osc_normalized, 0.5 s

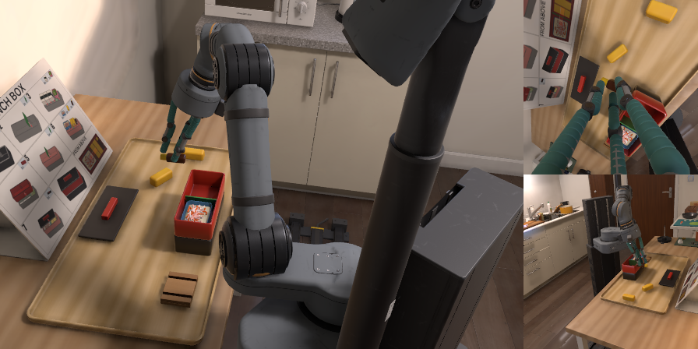R 587 -71 961, 28 21 -94, 19 -97 -16, 25. Base. Camera -215 601 1672, 50 -63 -59, -75 -66 7

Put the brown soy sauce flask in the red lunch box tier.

[-0.544, -0.046, 0.071, 0.006, 0.003, -0.091, 0.66, 0.000, 0.000, 0.000]
